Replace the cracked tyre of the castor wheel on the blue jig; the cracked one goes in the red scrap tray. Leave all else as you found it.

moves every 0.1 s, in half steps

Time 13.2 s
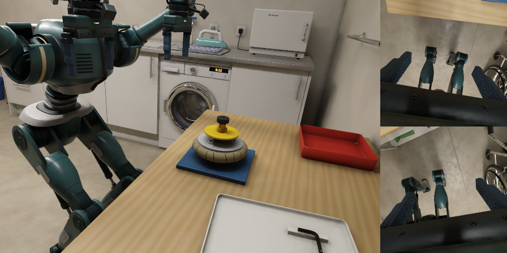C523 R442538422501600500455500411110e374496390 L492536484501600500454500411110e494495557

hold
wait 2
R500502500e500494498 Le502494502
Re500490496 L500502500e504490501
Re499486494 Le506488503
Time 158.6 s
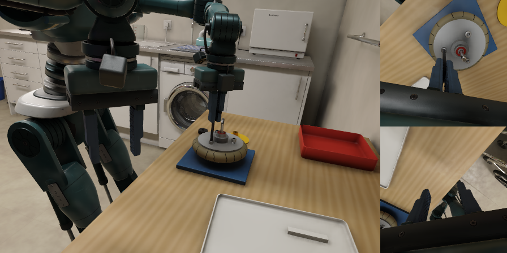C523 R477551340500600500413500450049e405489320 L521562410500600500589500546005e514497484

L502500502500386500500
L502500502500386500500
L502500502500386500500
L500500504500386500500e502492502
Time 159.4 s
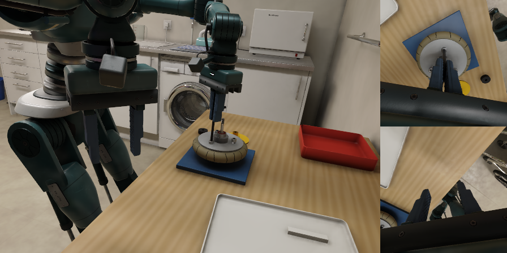C523 R477551340500600500413500450049e405490320 L521562411500600500441500581005e515497485

L498500502500406500500
L498498502500430502500
L498494500500466500500
L500488500500498500500
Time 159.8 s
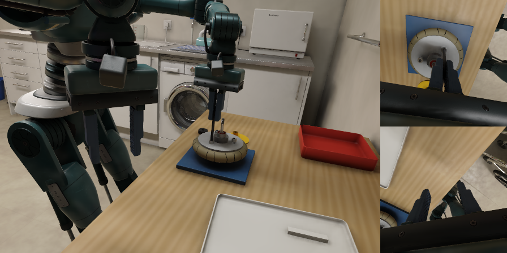C523 R477552340500600500413500450049e405490320 L521562412500600500409500541005e515497486

L500486500500526500500
L502492500500550500500
L502498498500578500500
L501500496500602498500
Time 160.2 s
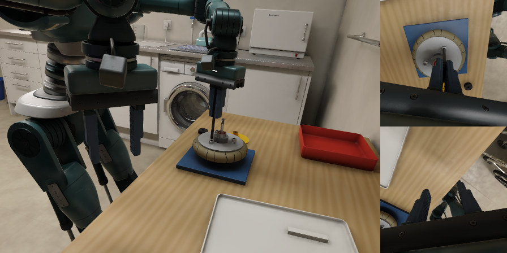C523 R477552340500600500413500450049e405490320 L521560412500600500430500571005e515496486

L501500496500612498500
L501500496500614500500
L501500496500616500500
L500500496498616500500
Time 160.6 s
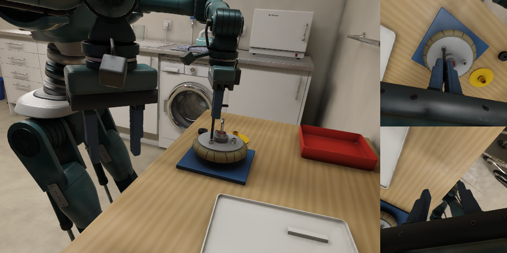C523 R477552340500600500413500450049e405490320 L521560411500600501508499600005e514496484

L498500498498614498500
L498500498498614498500
L498500498500616500500
L498500496500616500500
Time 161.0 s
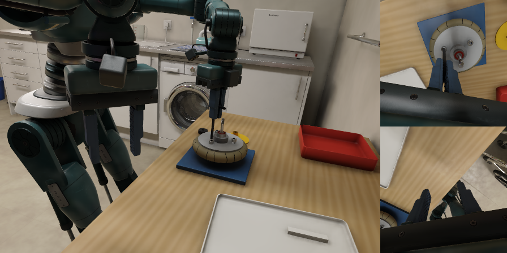C523 R477552340500600500413500450049e405490320 L521560410500600500574500567005e514496484

L496500499498616500500
L496500500498614500500
L496498500500614498500
L496500500500616498500
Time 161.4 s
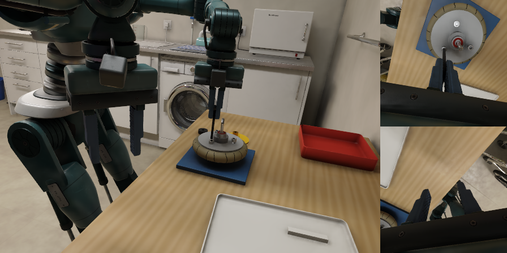C523 R477552340500600500413500450049e405490320 L520560410500600500597500476005e514496484

L496500502500616500500
L498500502500614500500
L498500502498614500500
L499500504498616500500
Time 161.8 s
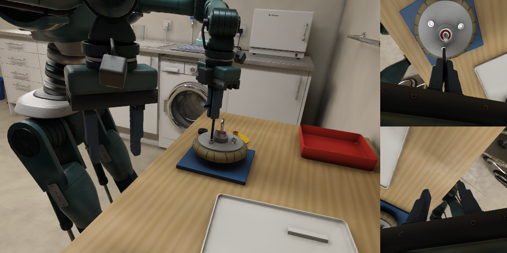C523 R477552340500600500413500450049e405490320 L520560410500600500543500410005e514496484

L499500504500616500500
L500500504500614498500
L502500504500614498500
L502498504500612500500
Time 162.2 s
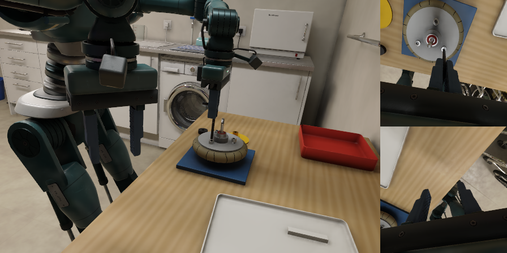C523 R477552340500600500413500450049e405490320 L520560411500600500459500409005e515496485

L502498504500594500500
L502500502498570500500
L500500500500542500500
L500500500500518500500
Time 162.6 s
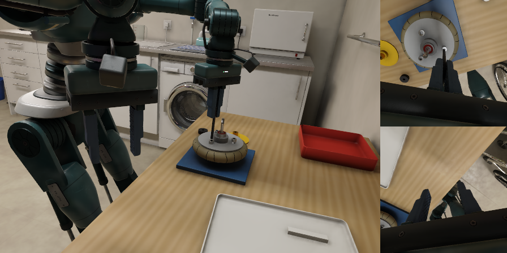C523 R477552340500600500413500450049e405490320 L520560412500600500419500441005e515496486

hold
hold
hold
L500504500
L500508500
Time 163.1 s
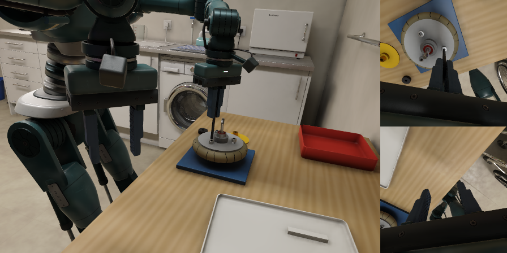C523 R477552340500600500413500450049e405490320 L520560412500600500417500445005e515496486

L500510500
L500510500
hold
L500504500
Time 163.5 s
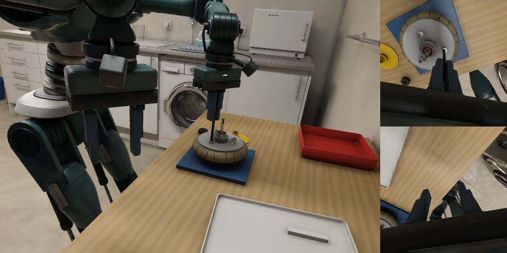C523 R477552340500600500413500450049e405490320 L520562412500600500417500445005e515497486

hold
hold
L498498500500474500500
L498498498500444500500
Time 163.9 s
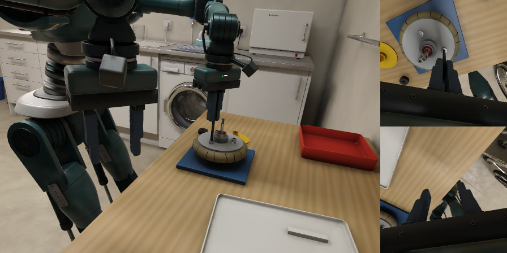C523 R477552340500600500413500450049e405490320 L520562412500600500421500438005e515497486

L498498498500416500500
L498498496502396500500
L500498496502386502500
L500500496500384502500
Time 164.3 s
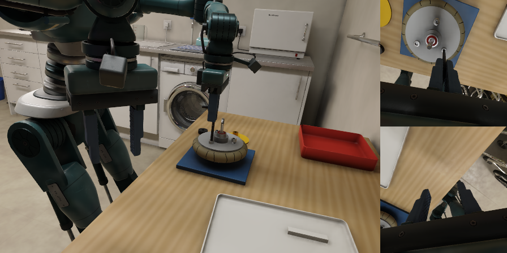C523 R477552340500600500413500450049e405490320 L519562411500600501483501401005e514497485

L500500498500384500500
L500498498500384500500
L502498498500384500500
L504498498500384502500
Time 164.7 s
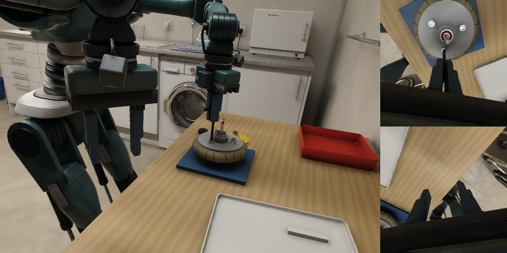C523 R477552340500600500413500450049e405490320 L520562410500600500565500424005e514497485

L504498498500384502500
L504500498502384500500
L504500498502384500500
L504498500500384500500
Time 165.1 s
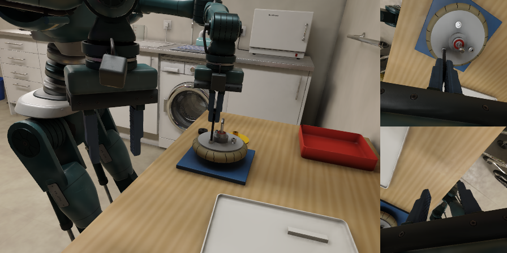C523 R477552340500600500413500450049e405490320 L520562410500600500600500501005e514498484

L504498501500384500500
L502498502500384500500
L502498502502384500500
L502498504502384502500
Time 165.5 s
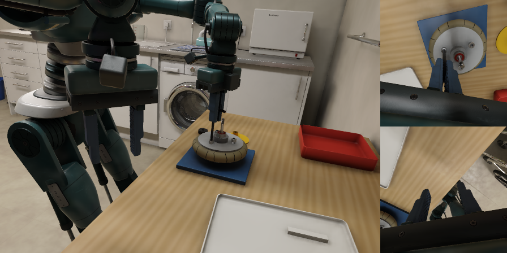C523 R477552340500600500413500450049e405490320 L521562410500600500563500578005e514498484

L502498504500386502500
L500498504500384500500
L499500504500384500500
L499500504500386502500
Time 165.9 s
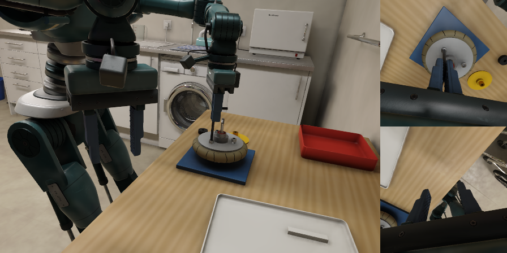C523 R477552340500600500413500450049e405490320 L521562411501600500481500598005e515498485

L498498502500384502500
L498498502502388502500
L498498502502406502500
L498498502500430500500
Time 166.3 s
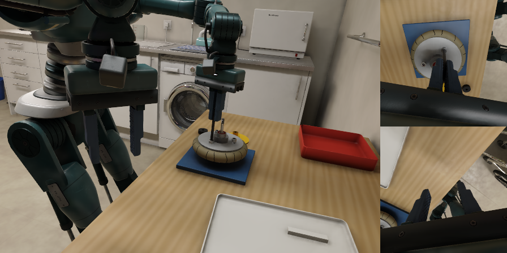C523 R477552340500600500413500450049e405490320 L521562412500600500420500561005e515499486

L498492500500464500500
L500488500500498500500
L500488500500526500500
L500494500500550500500
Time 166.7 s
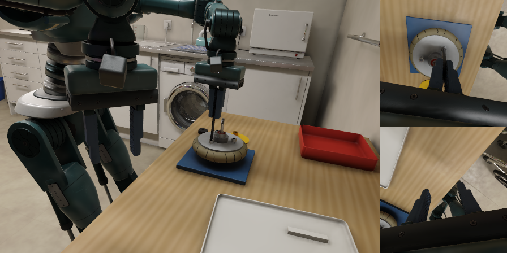C523 R477552340500600500413500450049e405490320 L521560412500600500413500548005e515498486

L502496498500578500500
L504498498500602498500
L501500496498612498500
L501500496498614500500
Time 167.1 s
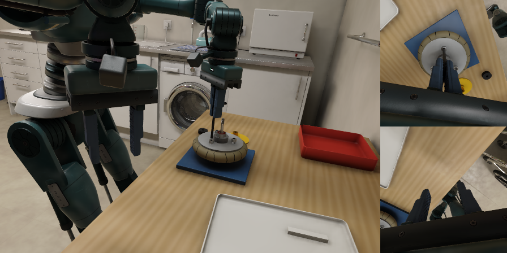C523 R477552340500600500413500450049e405490320 L521559411500600500465500594005e515497486

L501500496500616500500
L500500496500616498500
L498500496498614498500
L498500498498614500500
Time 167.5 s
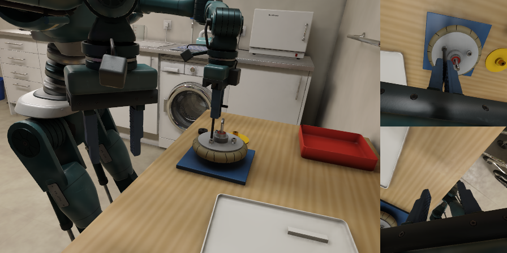C523 R477552340500600500413500450049e405490320 L521559410500600500549500587005e514497485

L498500498500614500500
L496500499500616498500
L496500499498616498500
L496500500498614500500
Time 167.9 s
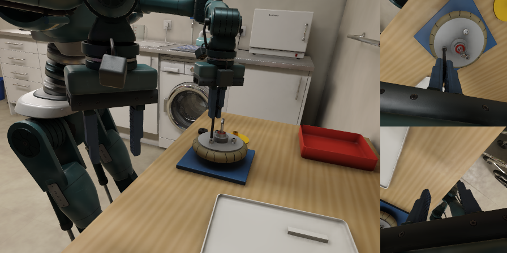C523 R477552340500600500413500450049e405490320 L521560410500600500596500529005e514497484

L496500500500614500500
L496500500500616500500
L496500502500616500500
L498500502500614498500
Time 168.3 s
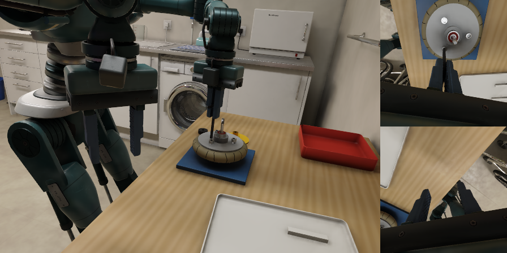C523 R477552340500600500413500450049e405490320 L520560410500600500577500437005e514496484

L499500504498614498500
L499500504498616500500
L500500504500614500500
L500500504500614500500
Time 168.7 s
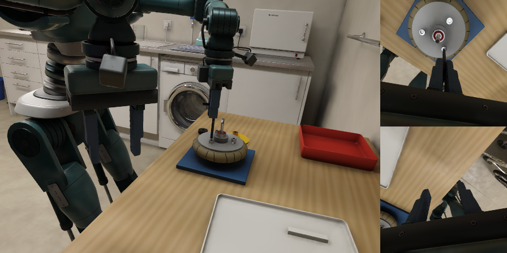C523 R477552340500600500413500450049e405490320 L519560411500600500502500400005e515496485

L500500504500616500500
L502500502500612498500
L502498502500594498500
L502498502500570500500
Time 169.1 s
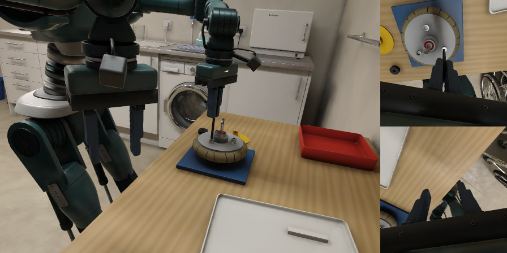C523 R477552340500600500413500450049e405490320 L520560412500600500429500430005e515496486

L500500502500540500500
L500500500500518500500
hold
hold
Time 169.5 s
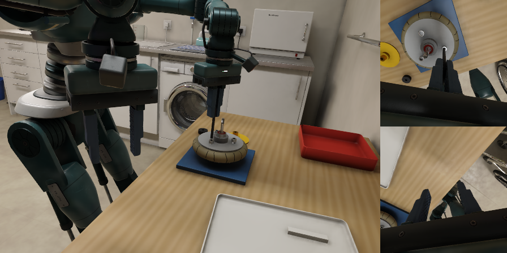C523 R477552340500600500413500450049e405490320 L520560412500600500417500444005e515496486

L500502500
L500506498
L500510498
L500512500
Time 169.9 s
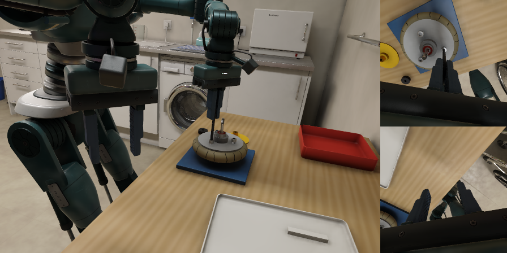C523 R477552340500600500413500450049e405490320 L520561412500600500417500444005e515496485

hold
L500504500
hold
hold
L500500500500474500500
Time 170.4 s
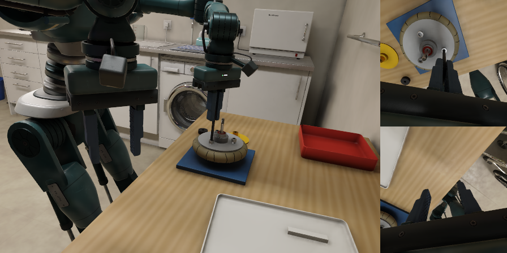C523 R477552340500600500413500450049e405490320 L520562412500600500417500444005e515497485

L498500500500444500500
L498500498500416500500
L498500498500396500500
L500500498500386502500
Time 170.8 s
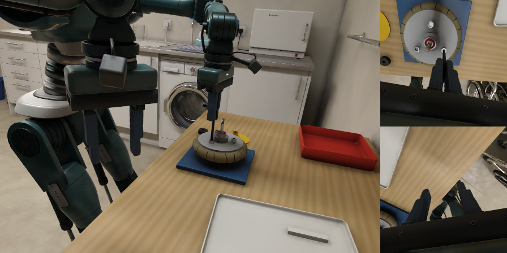C523 R477552340500600500413500450049e405490320 L519562411500600500462500407005e515497485

L500500496500384502500
L500500496502384502500
L501500496502386500500
L502500498500384500500
